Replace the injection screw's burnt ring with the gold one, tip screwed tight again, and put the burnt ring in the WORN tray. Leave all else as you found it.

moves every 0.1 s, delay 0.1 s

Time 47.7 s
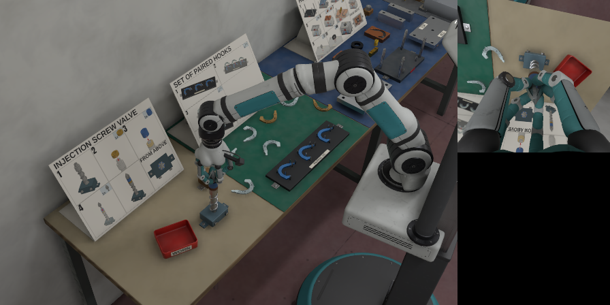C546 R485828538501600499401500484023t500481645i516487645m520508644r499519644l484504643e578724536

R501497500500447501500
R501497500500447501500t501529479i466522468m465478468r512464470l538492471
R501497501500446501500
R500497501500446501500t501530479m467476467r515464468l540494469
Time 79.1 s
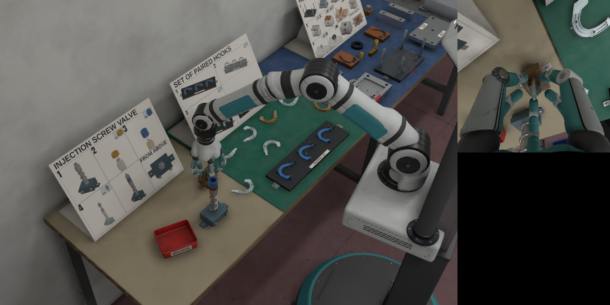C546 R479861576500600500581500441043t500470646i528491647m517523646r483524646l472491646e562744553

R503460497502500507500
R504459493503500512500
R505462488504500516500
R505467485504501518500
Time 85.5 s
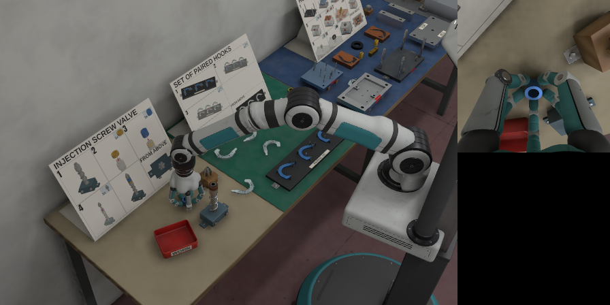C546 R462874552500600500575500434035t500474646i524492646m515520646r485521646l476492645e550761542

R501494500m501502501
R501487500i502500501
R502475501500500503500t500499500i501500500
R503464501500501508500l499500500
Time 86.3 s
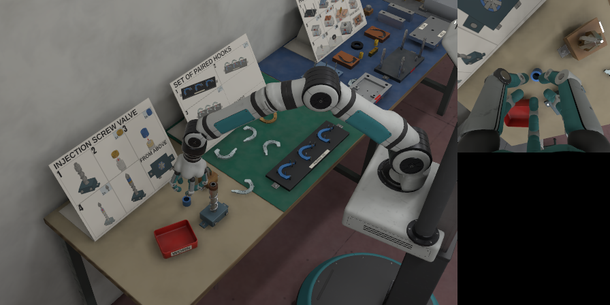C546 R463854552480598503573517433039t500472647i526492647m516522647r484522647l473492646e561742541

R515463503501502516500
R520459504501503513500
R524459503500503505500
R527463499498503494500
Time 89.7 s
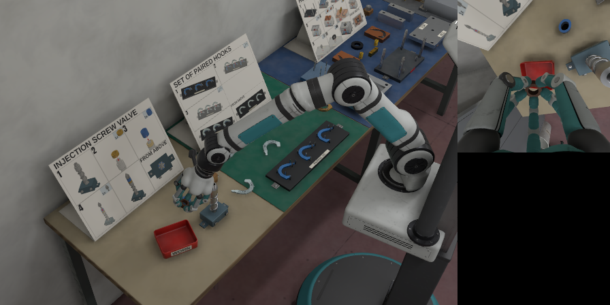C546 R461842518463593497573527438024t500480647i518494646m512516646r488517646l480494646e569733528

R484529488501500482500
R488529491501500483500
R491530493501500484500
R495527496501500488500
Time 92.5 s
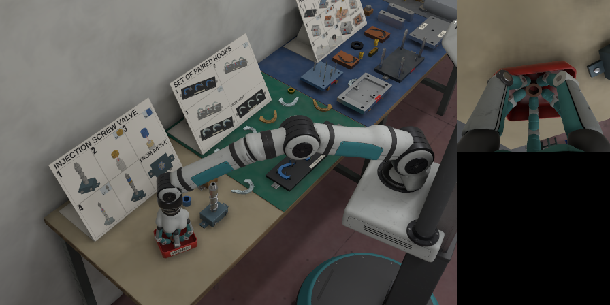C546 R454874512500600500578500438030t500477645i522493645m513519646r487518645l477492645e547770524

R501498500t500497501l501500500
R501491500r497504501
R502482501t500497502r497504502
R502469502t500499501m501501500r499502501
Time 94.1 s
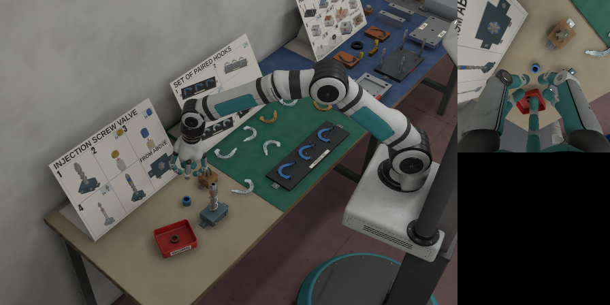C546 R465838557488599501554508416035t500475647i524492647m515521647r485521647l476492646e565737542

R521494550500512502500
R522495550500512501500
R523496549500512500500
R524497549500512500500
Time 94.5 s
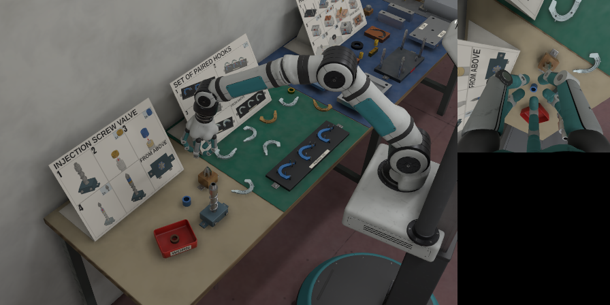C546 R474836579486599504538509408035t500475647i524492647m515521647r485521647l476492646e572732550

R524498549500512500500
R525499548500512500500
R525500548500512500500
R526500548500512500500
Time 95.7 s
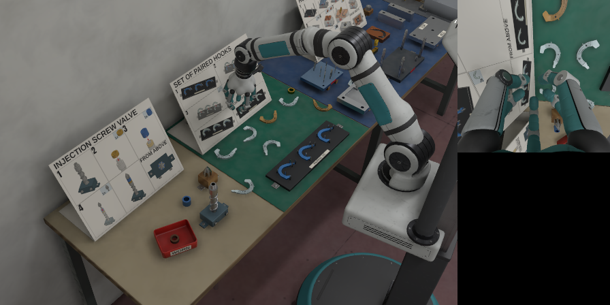C546 R508839641489599509484507402035t500475647i524492647m515521647r485521647l476492646e584732574

R533507543501512500500
R533507542500512500500
R533508541499512499500
R534508541498511498500
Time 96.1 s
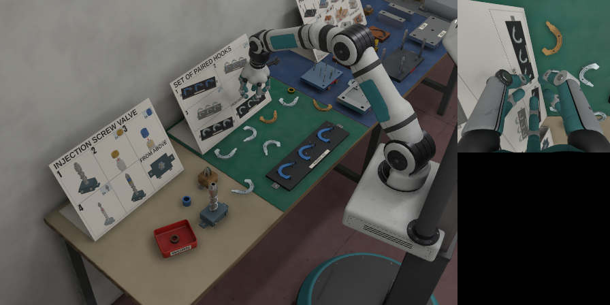C546 R522843659491599510467507406035t500475647i524492647m515521647r485521647l476492646e588735582

R535509540498511498500
R536510539497511498500
R536511538497511498500
R536513537497511498500
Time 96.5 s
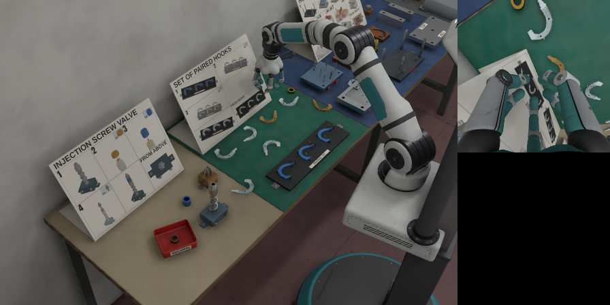C546 R537847677495600507452504413035t500475647i524492647m515521647r485521647l476492646e591742593

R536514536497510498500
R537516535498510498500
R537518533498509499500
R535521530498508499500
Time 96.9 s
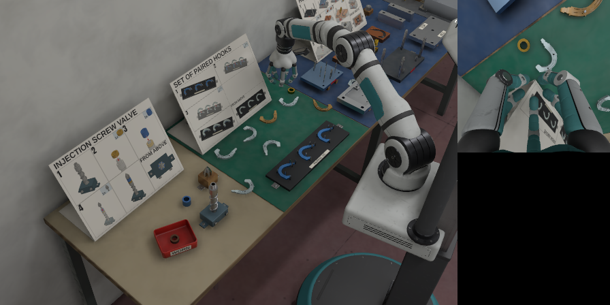C546 R553854693499600503439501421035t500475647i524492647m515521647r485521647l476492646e596754604

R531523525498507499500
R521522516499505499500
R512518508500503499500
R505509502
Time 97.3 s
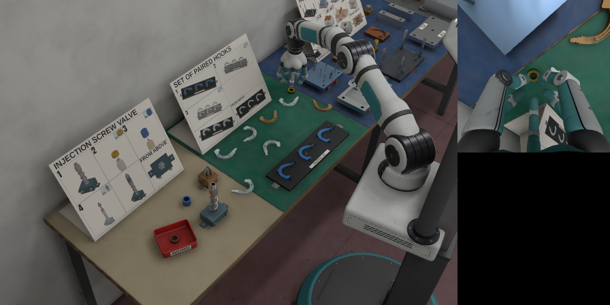C546 R565865703500600500432500427035t500475647i524492647m515521647r485521647l476492646e600770613

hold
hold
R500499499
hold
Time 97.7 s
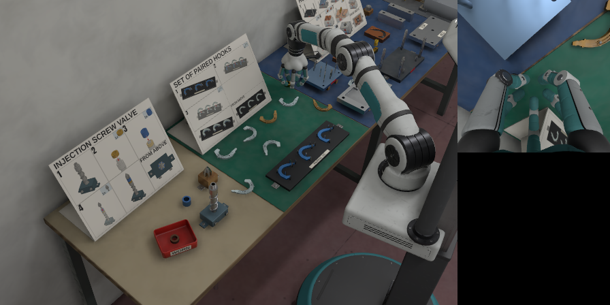C546 R565865703500600500431500427035t500475647i524492647m515521647r485521647l476492646e601770613

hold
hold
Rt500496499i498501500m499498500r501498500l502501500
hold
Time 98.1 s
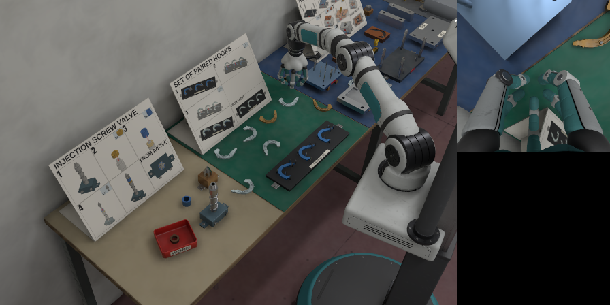C546 R565866703500600500431500427035t500475647i524492647m515521647r485521647l476492646e600770613

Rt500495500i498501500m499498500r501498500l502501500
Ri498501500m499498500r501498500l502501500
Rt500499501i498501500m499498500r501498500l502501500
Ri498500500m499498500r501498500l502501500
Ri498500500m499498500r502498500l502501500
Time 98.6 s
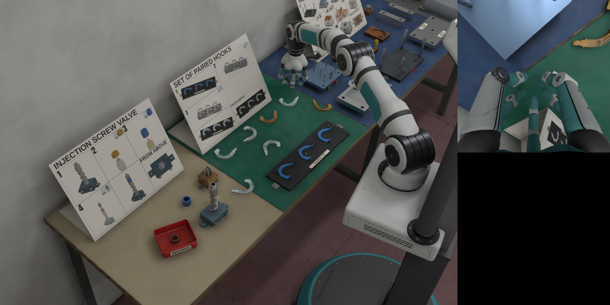C546 R565866703500600500431500427034t500469647i521494647m513518647r487518647l479493646e600770613

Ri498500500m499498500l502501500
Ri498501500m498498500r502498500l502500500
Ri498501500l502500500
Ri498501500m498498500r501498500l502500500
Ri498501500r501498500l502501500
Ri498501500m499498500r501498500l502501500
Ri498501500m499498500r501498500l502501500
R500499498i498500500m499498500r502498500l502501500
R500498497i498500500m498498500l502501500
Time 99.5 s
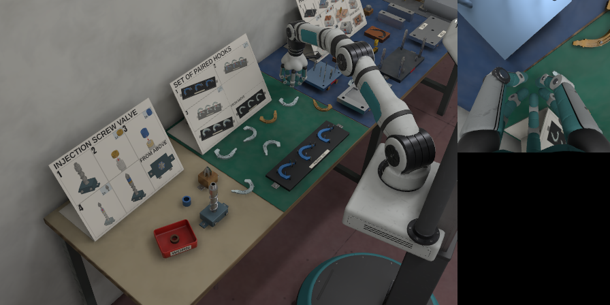C546 R565866703500600500431500427027t500470647i517495647m510514647r490514647l483495647e600770613

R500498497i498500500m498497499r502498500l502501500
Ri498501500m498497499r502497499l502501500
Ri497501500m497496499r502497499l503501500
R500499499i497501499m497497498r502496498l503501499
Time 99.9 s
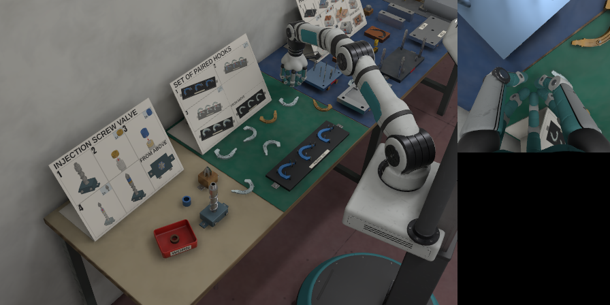C546 R565866702500600500431500427023t500470647i515495647m508511647r492512647l485496647e600769613

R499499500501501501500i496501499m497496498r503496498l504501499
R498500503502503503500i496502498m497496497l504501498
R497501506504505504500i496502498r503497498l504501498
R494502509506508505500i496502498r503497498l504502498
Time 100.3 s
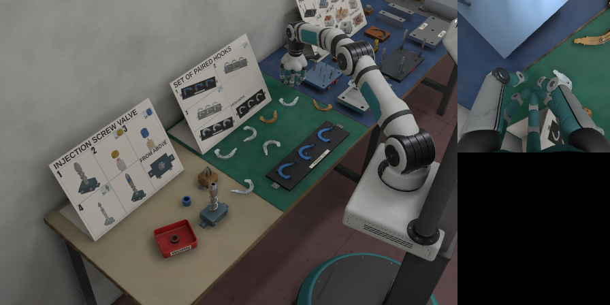C546 R564866703498600501430500429019t500470647i512496646m506508646r493509646l489496646e601769613

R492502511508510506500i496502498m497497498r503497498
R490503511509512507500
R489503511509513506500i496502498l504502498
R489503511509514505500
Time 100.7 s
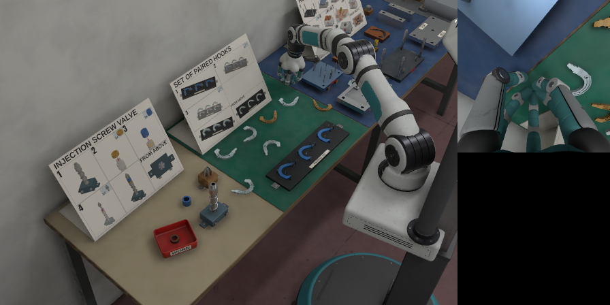C546 R561868708491599513420500439018t500470647i510495646m506508645r493508646l490496646e601768612

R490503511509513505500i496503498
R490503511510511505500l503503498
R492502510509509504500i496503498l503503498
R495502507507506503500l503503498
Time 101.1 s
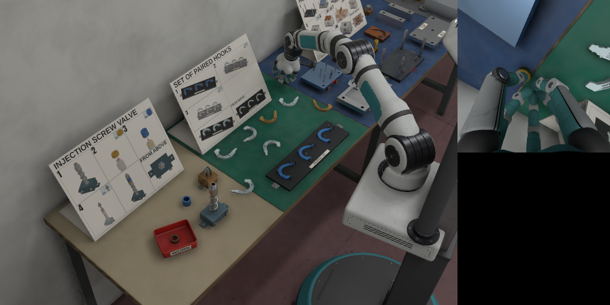C546 R555870715487595529410501457018t500470647i508495645m506508645r493509646l492496645e599767611

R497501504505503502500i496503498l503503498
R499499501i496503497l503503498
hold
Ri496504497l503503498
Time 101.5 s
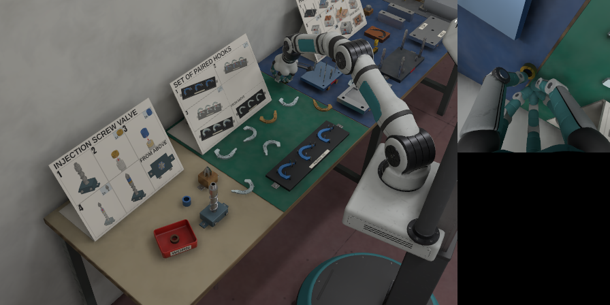C546 R554870717487593535408501461018t500470647i507495645m506508646r493509646l493496645e599767611

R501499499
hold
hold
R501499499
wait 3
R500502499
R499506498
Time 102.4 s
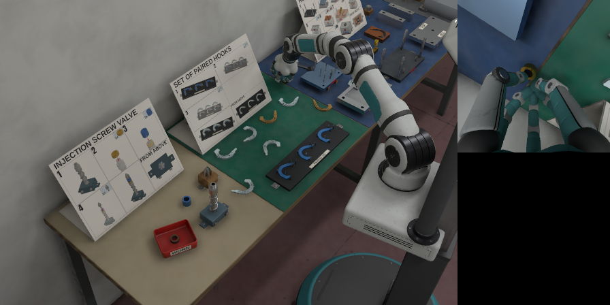C546 R554870717487593535408501461018t500470647i507496645m506508646r493509646l493496645e599767611

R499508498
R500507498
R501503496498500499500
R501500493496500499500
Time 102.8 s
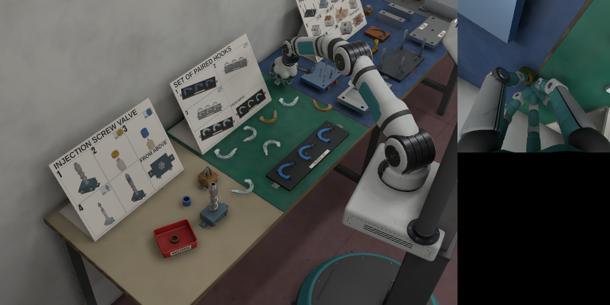C546 R554874716487593534408502461018t500470647i507496645m506508646r493509646l493496645e598769612

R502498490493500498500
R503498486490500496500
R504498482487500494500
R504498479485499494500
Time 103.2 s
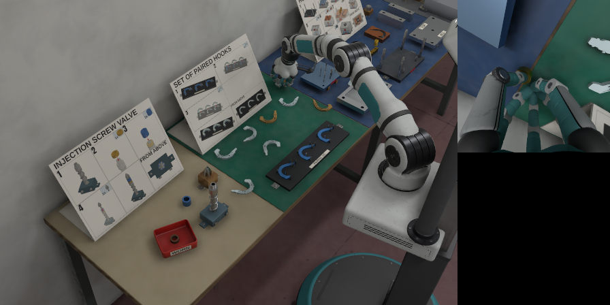C546 R555874710493598520408501461018t500470647i507496645m506508646r493509646l493496645e597772612

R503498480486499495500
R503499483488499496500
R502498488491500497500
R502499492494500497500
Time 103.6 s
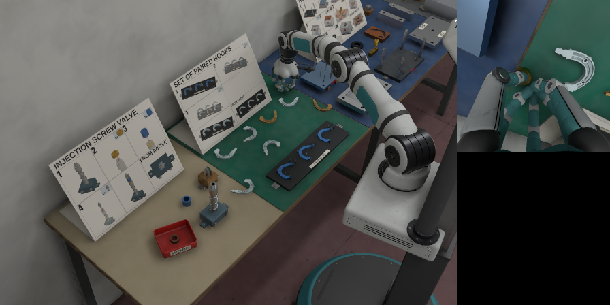C546 R557874704498600504408500460018t500470647i507496645m506508646r493509646l493496645e597776613

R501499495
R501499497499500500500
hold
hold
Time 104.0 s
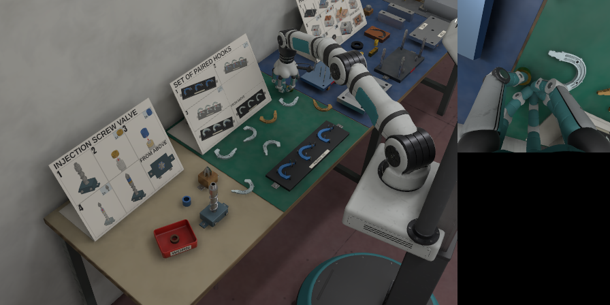C546 R557874702500600500408500460018t500470647i507496645m506508646r493509646l493496645e596779613

hold
R500494499t500508500i514498502m507510501r493510501l486497502
R500489499t500504500i518496502m509513501r491512501l482496502
R502488500t500500499i519496502m510513501r491513501l481496502
R505491501
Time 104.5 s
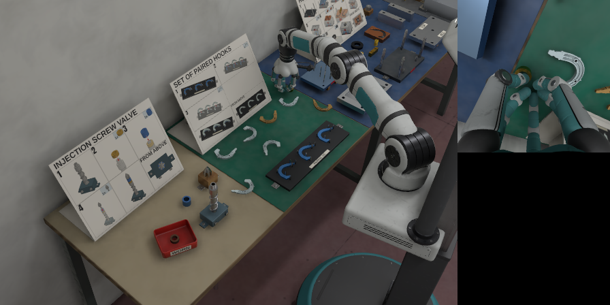C546 R557872702500600500408500460025t500475647i515495645m510514646r489515646l484494645e597778613

R508495502t500498500
R509497503r499502500l498499500
R509498503
R509499503m500501500
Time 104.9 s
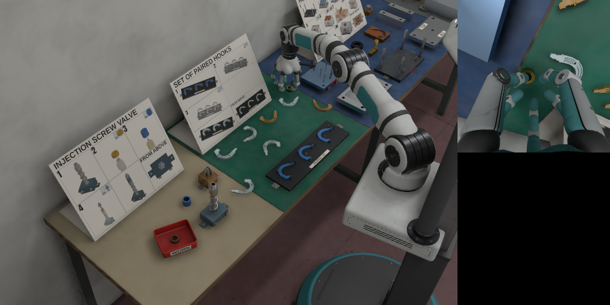C546 R559870704500600500408500460040t500472647i527492647m516522647r484523647l473492646e598777614

R509500503
R509501502
R506504501
R503508500
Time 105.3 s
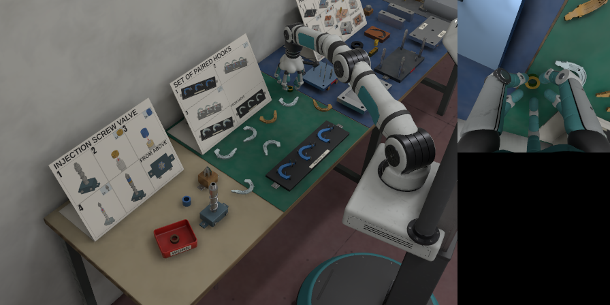C546 R563870705500600500408500460041t500472647i527492647m516523647r483523647l473491646e600778615

R501510499
R501509499
hold
hold
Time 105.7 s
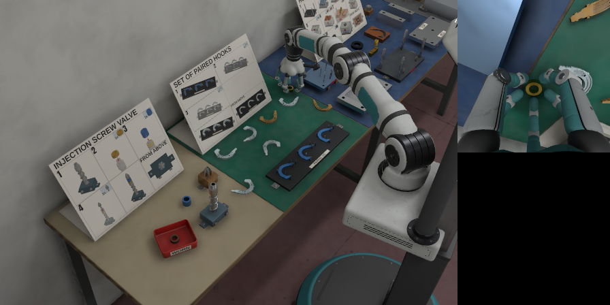C546 R564874706500600500408500460041t500472647i527492647m516523647r483523647l473491646e600781615

hold
R500499499
Rt500502500i498500500m499498500r501498500l501500500
Rt500505500i495501500m497496500r503495500l504501500
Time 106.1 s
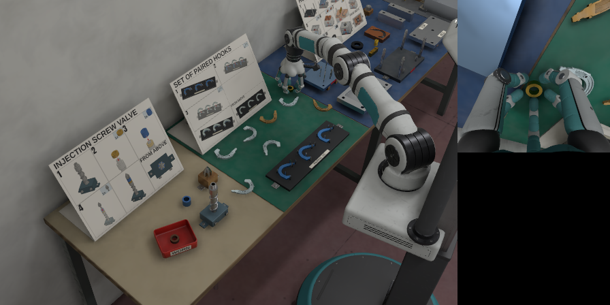C546 R564875706500600500408500460041t500472647i527492647m516523647r484523647l473491646e600782615

Rt500505500m497496500l505502500
Rt500505500i495502500m497496500r503495500
Rt500505500i495502500m497495500r503496500l504502500
Ri495502500l504501500
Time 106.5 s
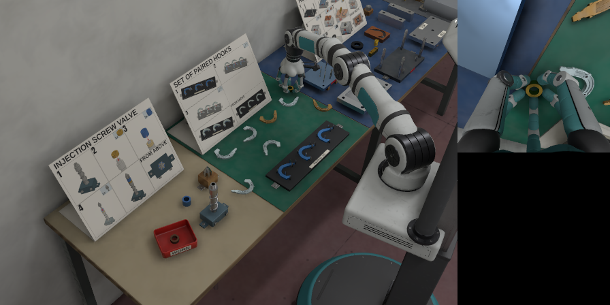C546 R564875706500600500408500460029t500478647i522493647m513519647r487518647l477493646e600781615

Rt500501499i498501499m499498499r502498499l501500499
Rt500504497i494502496m496495496r505494496l505501497
Rt500507496i490503494m494491494r508490493l509503495
Rt500509496i488504494m493490494r508490493l510503495
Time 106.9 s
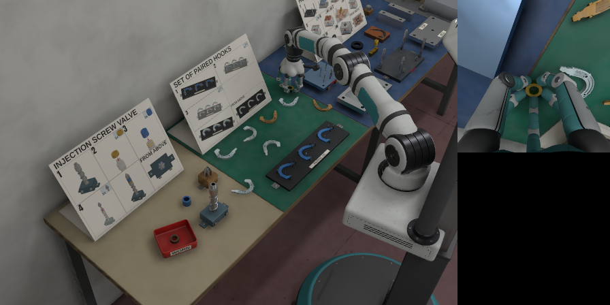C546 R564875706500600500408500460026t500479646i520493647m512517647r487517647l479493646e600781615

R500497498t500508496m494491495
R500489497501500500500t500506497i491503495m495493496r506492495l507503497
R498480494502499500500t500505498i493503497m496494497r505494497l505502498
R495474486503497501500
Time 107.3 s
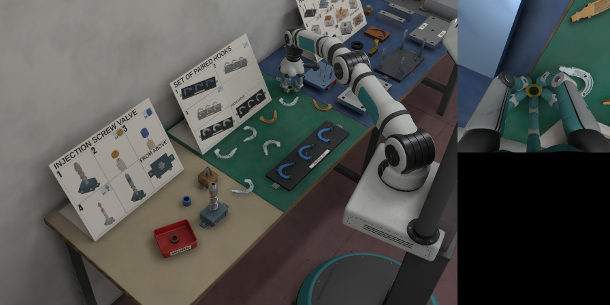C546 R564872705500600501408500460025t500480646i520493646m512517646r488516646l480493645e600776614

R491472478505496502500
R488471472507495503500t500506497i492503496r505493495l506503497
R486473466508494504500r505493496l505503497
R484476462509492504500
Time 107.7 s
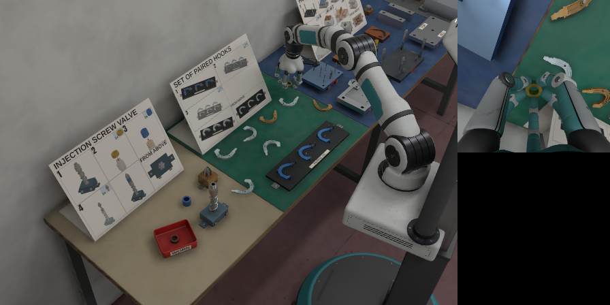C546 R560863698497600508411501455025t500480646i520493646m512517646r488516646l480493646e599758608

R482477456511491505500
R480478452512490506500t500505498i493503496l505502498
R480479450512489505500
R479482450510489505500
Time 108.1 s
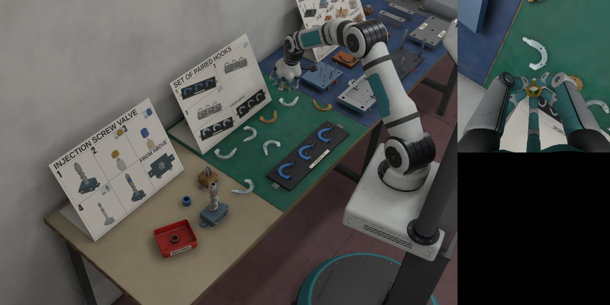C546 R552853680487596523417502444025t500480646i520493646m512517646r488516646l480494645e600735591

R479483451508488504500
R479484451506488502500
R479484451503487500500
R478485451501486499500
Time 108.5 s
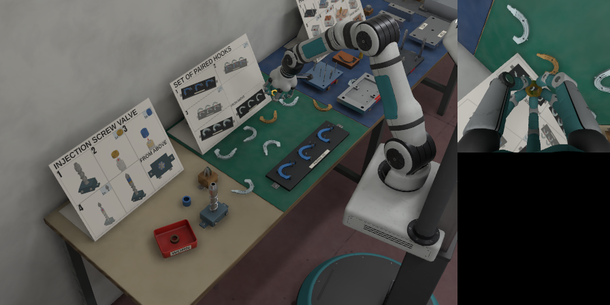C546 R542845659477592533428507431025t500480646i520493646m512517646r488516646l480494646e602722575

R478485452501486499500t500506497i492503496m496493496r506492495l506503497
R478486452501486499500t500507496i490503495m495492495r506491494l507503496
R478487451500485499500t500506497i492503496m496493496r505492495l506503497
R478488451500485498500t500507497i491504496m496492496r506491495l507503497
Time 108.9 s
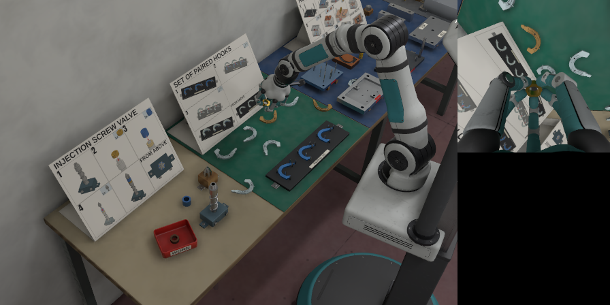C546 R532839638472591530444510418025t500480646i520493646m512517646r488516646l480494645e604716563

R478488451501484498500t500508496i489504494m495491495r507490494l508503496
R478488451501484499500
R478489451501484499500
R478489451501484499500i490504495
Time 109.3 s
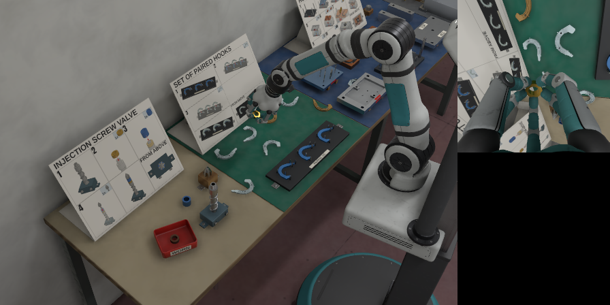C546 R522834617468591525465513407024t500480646i519493646m512517646r488516646l480494645e605712554

R478490451501484499500
R478490451500484499500
R478491451499484498500
R477491452499484496500
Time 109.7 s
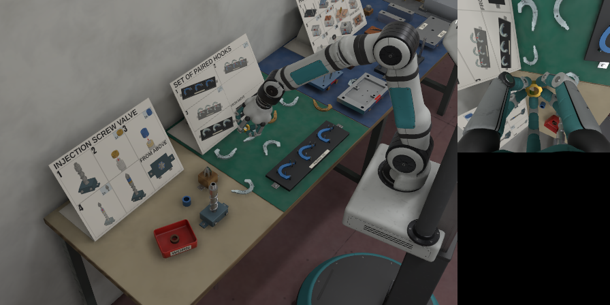C546 R512830595465592519488516402024t500480646i520493646m512517646r488516646l480494645e606711547

R477492452498484493500
R478493452497485490500
R478494454497485488500
R478495454497485488500
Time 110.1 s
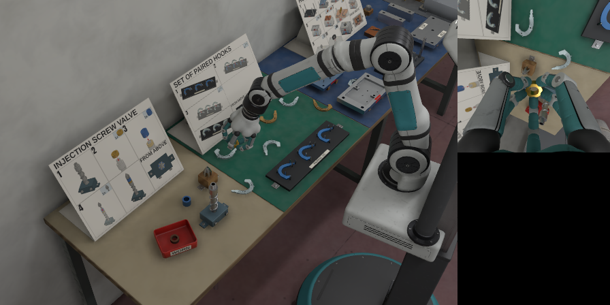C546 R502827573472595509513514402024t500480646i520493646m512517646r488516646l480494645e602712543

R477497454497486487500
R477499453497487487500
R478502454498488489500
R480505457499488491500t500507497i491504496m495492496r506491495l506503497
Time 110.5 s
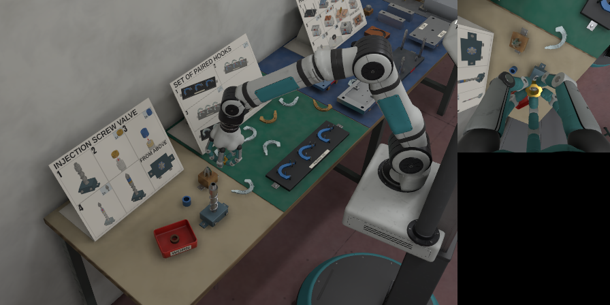C546 R492826553490599502535505406024t500480646i520493646m512517646r488516646l480494645e589717539

R486509468499491494500t500506497i492503496m496493496r505492496l505503498
R492512481499495496500t500505498i493503497m497494497r504493497l504502499
R498507493r504493496l504502498
hold
